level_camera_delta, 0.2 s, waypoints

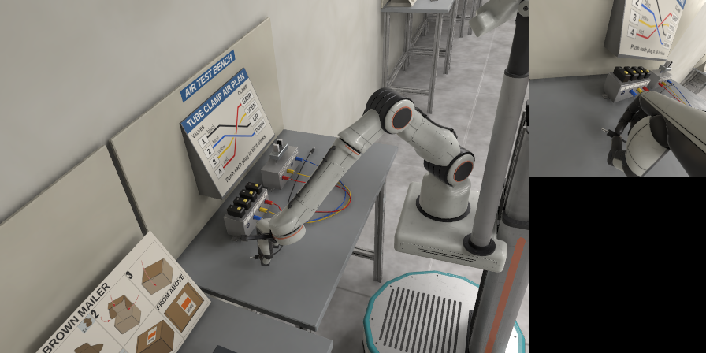R -152 1091 1016, -25 97 -2, -14 -1 99, 0, tips 25 51 154, 26 78 157, 9 63 94, -14 59 83, -31 58 75. Base. Camera 1122, -8 60 80, 99 13 0

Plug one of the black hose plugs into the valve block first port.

R529496506500519499501t501510496i502490495m500500499r500500500l501500500 B500500500
